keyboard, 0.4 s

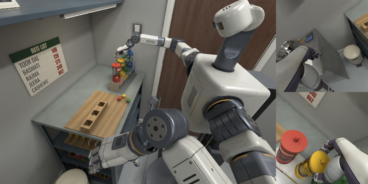R -109 496 1082, -3 100 1, -99 -3 17, 57, tips 15 11 124, 24 83 125, 6 83 125, -10 43 56, -22 42 51. L -34 404 192, 0 100 0, 100 0 -8, 96, tips 15 12 123, 21 -106 124, 4 -106 125, -13 -107 122, -28 -104 102. Base. Camera 1589, 4 61 79, 100 -7 0

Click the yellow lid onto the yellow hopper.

R> f4 x15
